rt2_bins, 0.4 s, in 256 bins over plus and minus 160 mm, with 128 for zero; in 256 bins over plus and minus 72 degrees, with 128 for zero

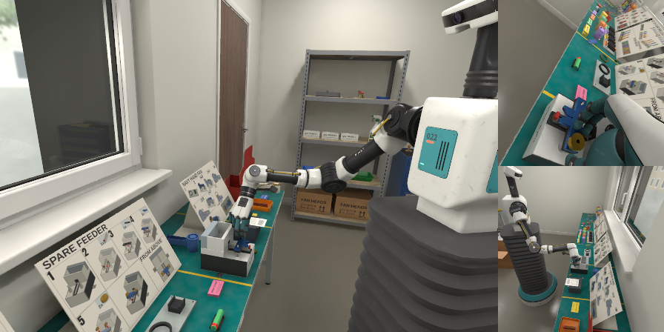R 444 -419 877, 0 -1 -100, 54 84 -1, 34, tips 15 22 124, 24 71 125, 6 71 125, -10 40 66, -21 39 60. Base. Camera 623 529 1424, -19 -94 -27, -98 18 4

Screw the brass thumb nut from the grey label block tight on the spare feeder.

0 129 128 126 128 128 185 165 128 128 128 128 128 128 128 128 128 128 128 128 128 128 128 128 128 128
